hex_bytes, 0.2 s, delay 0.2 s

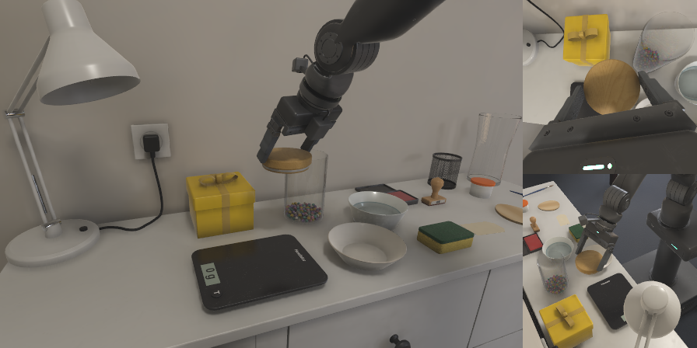R 49 162 591, -33 82 47, 82 0 57, 98. Camera 372, 0 33 94, 100 -1 0

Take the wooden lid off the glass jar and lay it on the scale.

6616CE93383E7FF7A132D
